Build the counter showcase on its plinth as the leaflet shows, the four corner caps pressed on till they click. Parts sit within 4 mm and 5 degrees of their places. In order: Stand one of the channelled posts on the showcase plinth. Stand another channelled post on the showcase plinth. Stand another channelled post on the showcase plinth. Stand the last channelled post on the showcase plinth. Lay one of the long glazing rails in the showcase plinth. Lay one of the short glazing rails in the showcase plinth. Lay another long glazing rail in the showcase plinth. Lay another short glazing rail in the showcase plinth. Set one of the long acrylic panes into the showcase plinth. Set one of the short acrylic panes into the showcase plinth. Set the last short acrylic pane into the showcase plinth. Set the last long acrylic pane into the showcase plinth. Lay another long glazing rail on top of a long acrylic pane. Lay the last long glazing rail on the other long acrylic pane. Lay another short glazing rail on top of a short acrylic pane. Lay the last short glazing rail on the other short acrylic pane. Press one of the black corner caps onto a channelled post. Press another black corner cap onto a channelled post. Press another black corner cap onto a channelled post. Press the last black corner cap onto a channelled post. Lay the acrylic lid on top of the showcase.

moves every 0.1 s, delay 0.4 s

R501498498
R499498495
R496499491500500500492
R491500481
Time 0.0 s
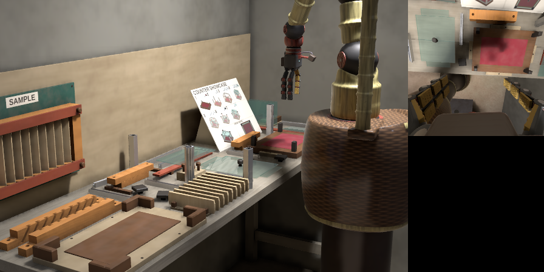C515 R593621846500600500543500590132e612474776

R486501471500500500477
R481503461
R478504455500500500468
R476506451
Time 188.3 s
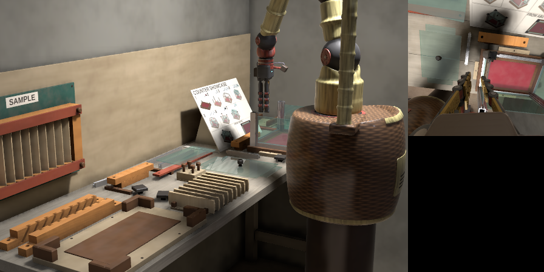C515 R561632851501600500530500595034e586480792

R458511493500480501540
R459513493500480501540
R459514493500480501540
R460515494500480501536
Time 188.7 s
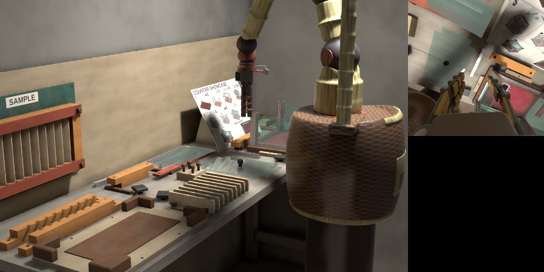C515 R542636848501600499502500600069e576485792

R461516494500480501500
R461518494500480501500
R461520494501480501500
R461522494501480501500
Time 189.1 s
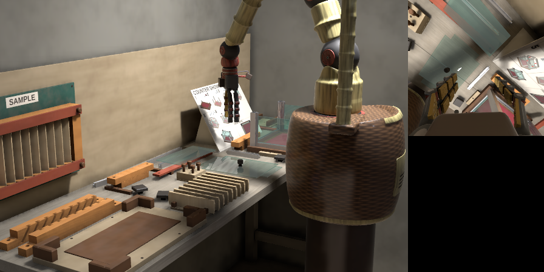C515 R522643846501600499470501595109e565492794

R461524494500480501500
R460526494500481501500
R461528494500482502500
R465526495500483502500
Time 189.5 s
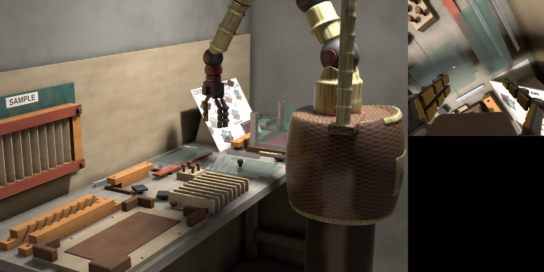C515 R506652844502600500444501583128e553502795

R470522495501486501500
R479515496501491501500
R487509497501495501500
R495502499
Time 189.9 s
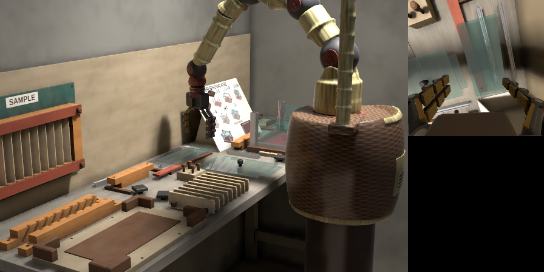C515 R490664842501600499424501565128e542515796

R500499499500499501500
hold
R501498500
hold
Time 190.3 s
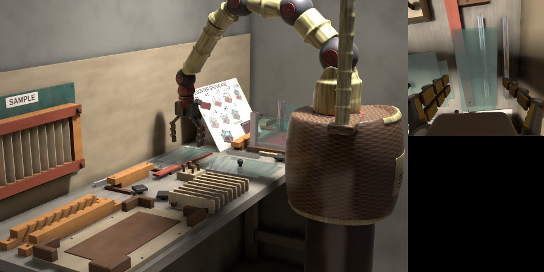C515 R483669841501600500418501558128e538521796

hold
hold
R501498500
hold
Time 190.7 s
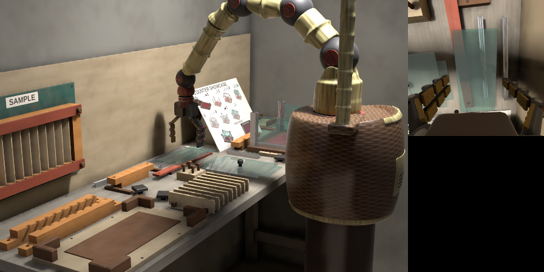C515 R483669841500600500418500557128e538521796

hold
hold
hold
hold
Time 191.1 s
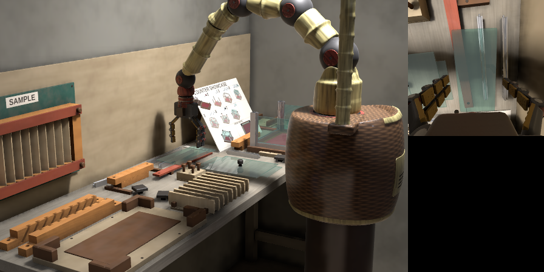C515 R483669841500600500418500557128e538521796

hold
R500505499
R500512498
R501517498
R500517499
R501515499
R501513499
R501510499
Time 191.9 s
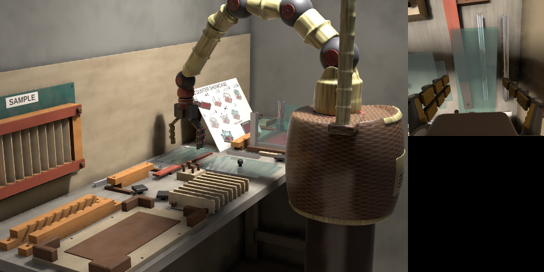C515 R483673841501600500418501557128e537525797

R501508499
R501504499
hold
hold
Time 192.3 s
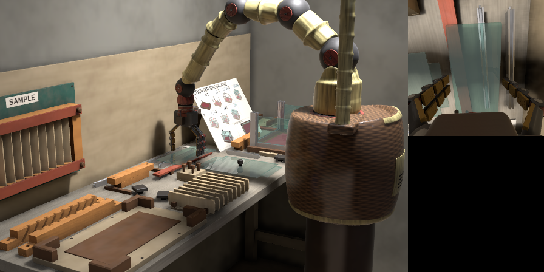C515 R483680841501600500418501557128e536529798

R501498499500501501460
R501498499500500500460
R501498499500500500460
hold
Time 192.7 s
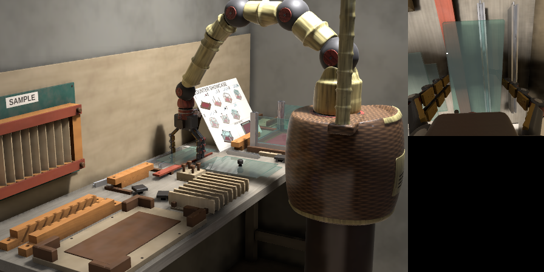C515 R483682841500600500418500557128e535530798

hold
R501498499501500500460
R501498499501500500490
R501498499500500500490
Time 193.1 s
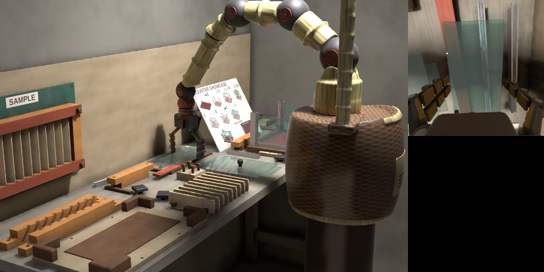C515 R483682841500600500418500558125e536530798

R501498499500500500490
hold
hold
hold
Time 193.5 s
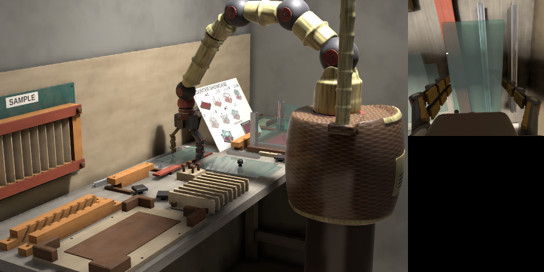C515 R483682841500600500418500558121e536530798

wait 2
R500494499
R500489499
R501482499
R501477499
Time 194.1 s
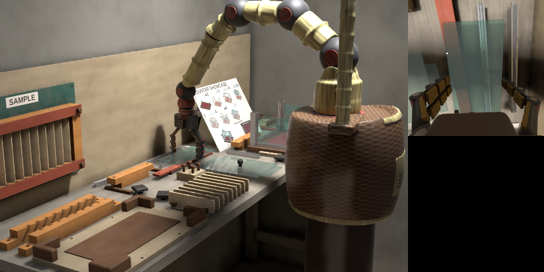C515 R483682841500600500418500558120e536530798

R501474500
R501474499
R503473497500502500500
R506472494500505500500
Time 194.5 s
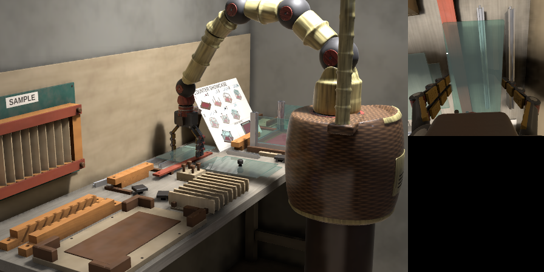C515 R483676841500600500418500558120e537526797

R513467489500509500500
R519462486500512500500
R526459486499515500500
R531459487499518499500
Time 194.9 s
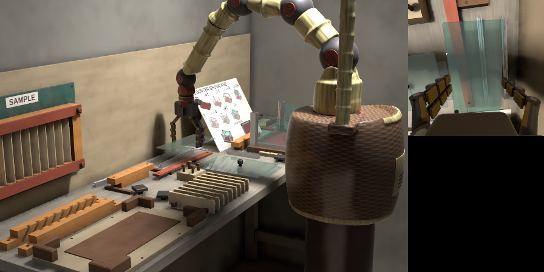C515 R484666840500600500420500560120e540517794

R535461491499519499500
R538465494499519499500
R540470498499519499500
R541474502500520499500
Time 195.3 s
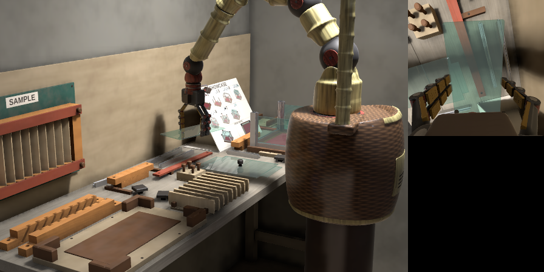C515 R495648834499600501437499578120e548502789

R542479506500520499500
R543482509500520499500
R544486511500519499500
R544489512500519500500
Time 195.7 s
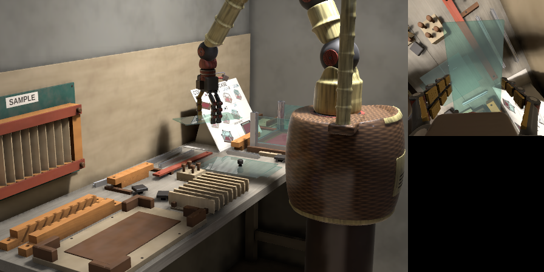C515 R509638833500600500458500591120e560489785

R544493513500519500500
R544495515500519499500
R544497516500519499500
R544499517500520499500
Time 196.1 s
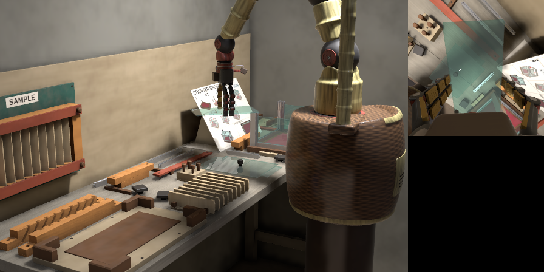C515 R529632838499600500488500599120e571483785

R546502517500520499500
R547503518500519499500
R548504518501518499500
R547505517501518499500
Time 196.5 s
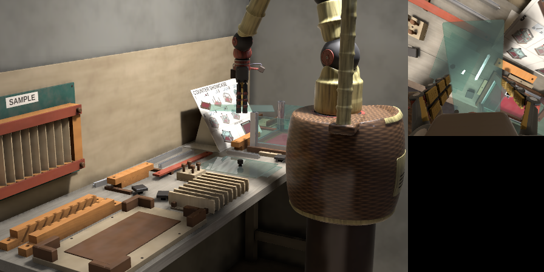C515 R547632846500600500516500599120e581481788

R544506515501516499500
R538505513500513500500
R527504509500509500500
R516502505501506499500
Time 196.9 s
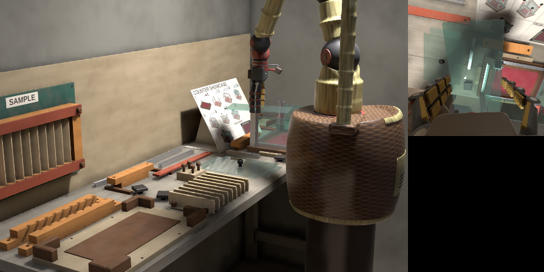C515 R566635853500600500542500591120e589481793

R507500501
hold
hold
hold
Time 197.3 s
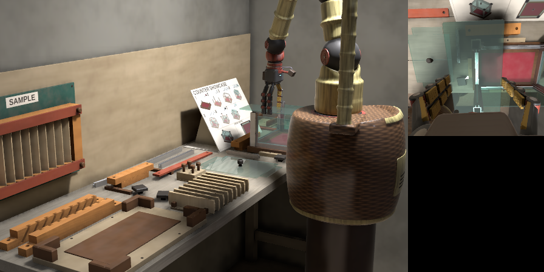C515 R576637857500600500552500585120e595483797

hold
R501498499
hold
hold
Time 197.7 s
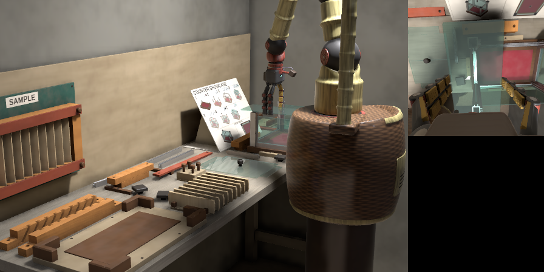C515 R576637857500600500552499585120e595483796

hold
hold
hold
R501498498
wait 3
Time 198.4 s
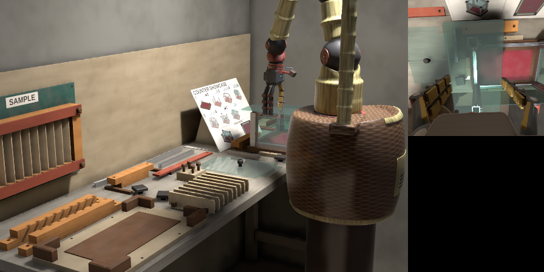C515 R577637857500600500552500585120e595483797

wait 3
R500502498499500501500
R500507498
R501509498
R501506499
R501502499
R501499498
hold
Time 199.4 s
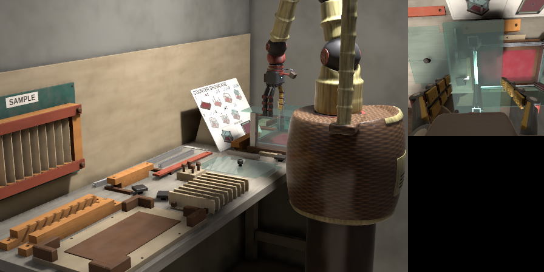C515 R576640856500600499552501585120e595485799

hold
R500498499500500500511
hold
hold
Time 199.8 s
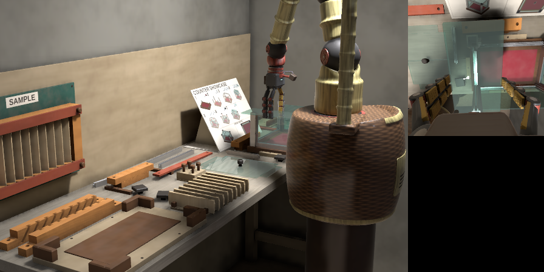C515 R577641856500600499552501585120e595485799

R501498498
hold
hold
hold
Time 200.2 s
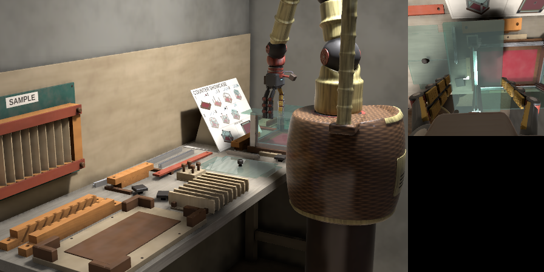C515 R576641857500600499552501585123e594485799

hold
R500493499
R500485499
R501475498
R501470497501500500500
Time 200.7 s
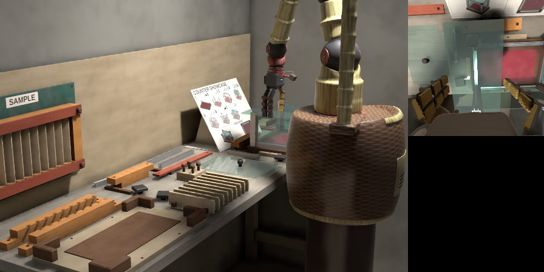C515 R577641856500600499552501585132e594485799

R501471494504500498500
R500476491507500495476
R500484485511500492500
R500490482515500490460
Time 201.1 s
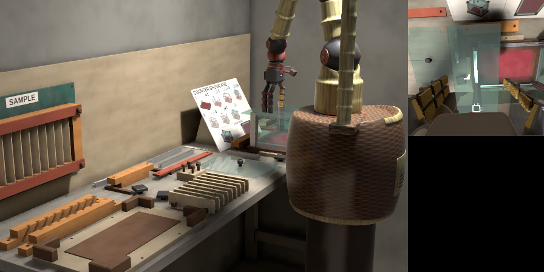C515 R577632856500600501552500585132e596480794

R500494479517500490460
R499495479518500490460
R499496481518500490460
R500497482517500489460
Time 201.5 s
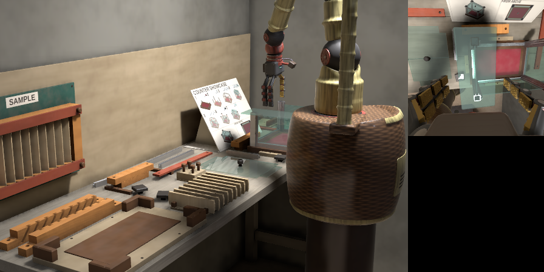C515 R577626852510598515551483584132e595474782

R500497483517500489460
R499498484518500489460
R498500484518500490460e485517487
R498501484517501490460
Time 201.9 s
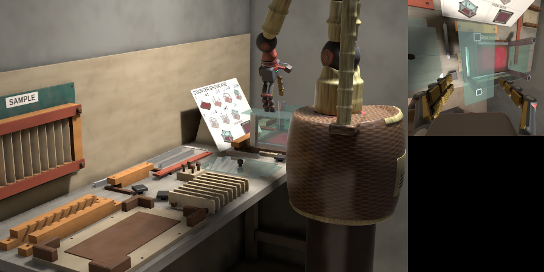C515 R576625843524589538546455577106e593477767

R499502484517501490460
R499504485518500490460
R499506486518499490462
R500508486517500490500
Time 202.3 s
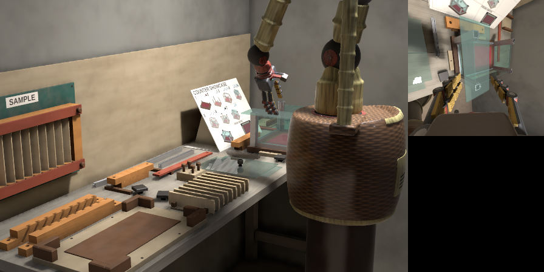C515 R575625837536572559537431562070e587484760

R500510488517500489500
R501513491517500489500
R502516493517500489500
R503517495517500490500
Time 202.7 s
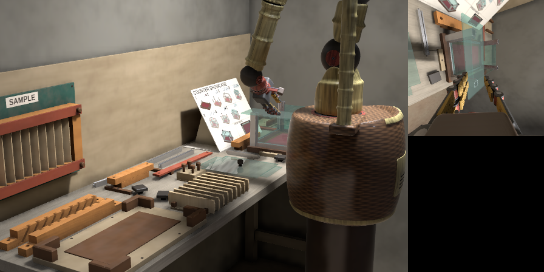C515 R574628831545549574526413542033e575496759

R503517497517500490500
R503516498515500491500
R504514499512500493500
R504509500508499495500
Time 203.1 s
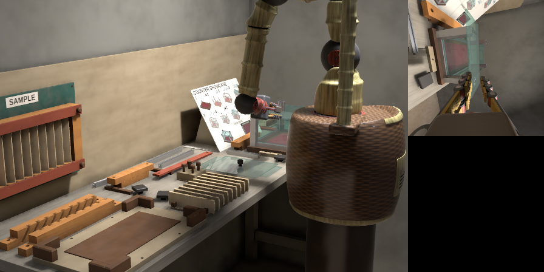C515 R574634828551522583511402519022e559516760

R502504500504499498500
hold
hold
R502499500
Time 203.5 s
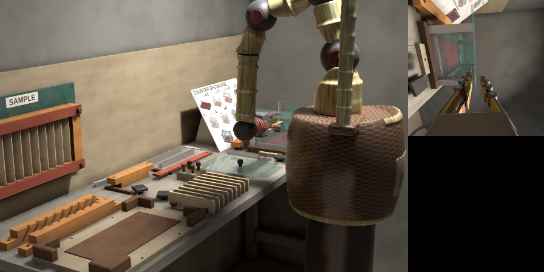C515 R575640828552500585499400501022e551535763

hold
hold
R501499501
R502499502
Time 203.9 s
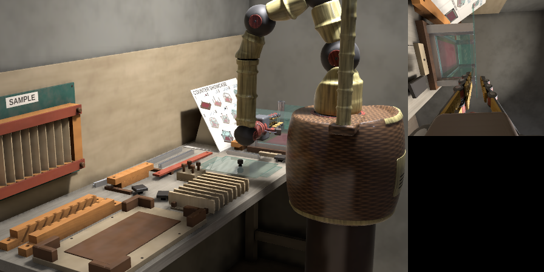C515 R575641827552500585500400500022e551536763

hold
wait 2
R501499500
hold
hold
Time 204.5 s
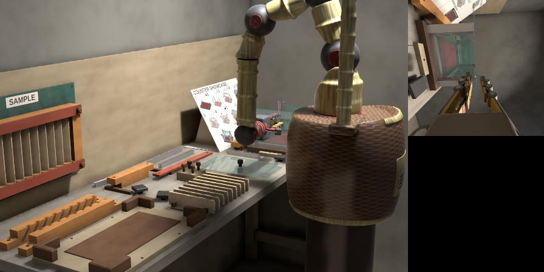C515 R575641828552500585500400500022e551536763

R506499507
R512498514
R515498520
R515499521
R513499520
R511499516
R507498510
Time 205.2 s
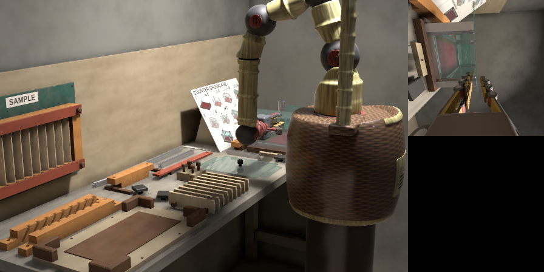C515 R578641832552500585500400500022e553536768

hold
hold
R500499498500500500477
hold
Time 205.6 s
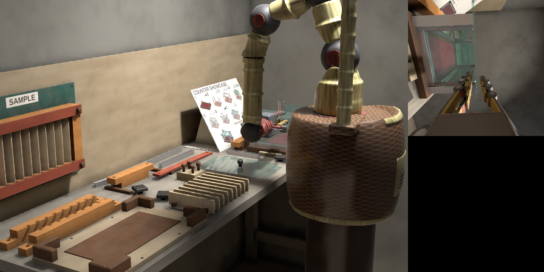C515 R583641839552500585500400501022e557536773

hold
hold
hold
hold
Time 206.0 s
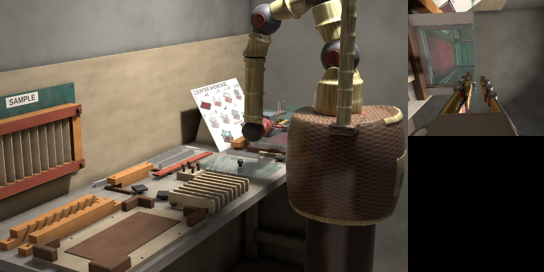C515 R583641839552500585500400501022e557536773

hold
R501499500
hold
hold
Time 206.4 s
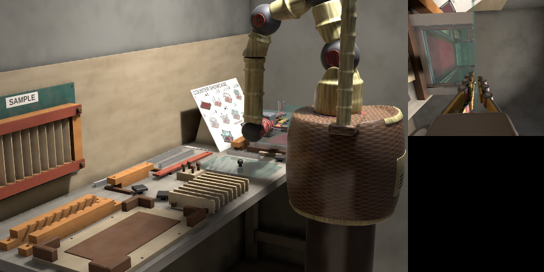C515 R583641839552500585500400501004e557536773

hold
hold
R501493499
R501486499
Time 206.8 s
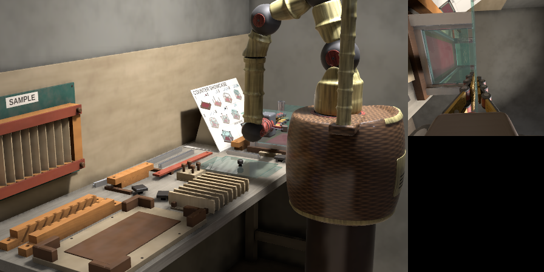C515 R583641840552500585500400500003e557536774

R501475500
R502468500501500501500
R501466502501500503500
R499468504500501506500
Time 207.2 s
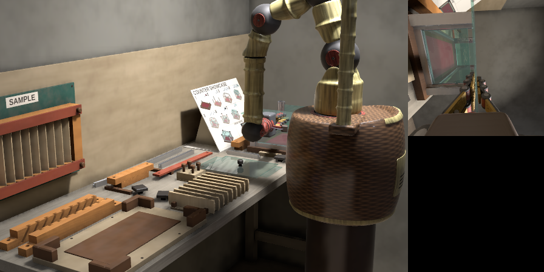C515 R583639839552501585500400501003e557534773

R497472507498501511500
R496476510497501515500
R496479512496502518500
R496482512496503519500
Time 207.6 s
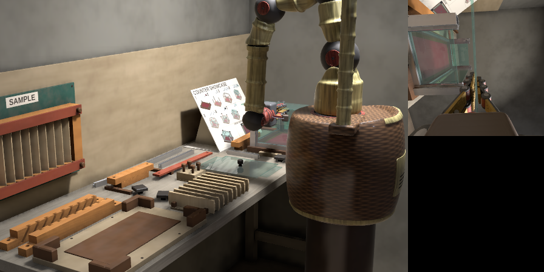C515 R583628840551503586503400502003e563521770

R496482512496504520500
R496484512496504519500
R496484512495504519500
R496485511495505519500
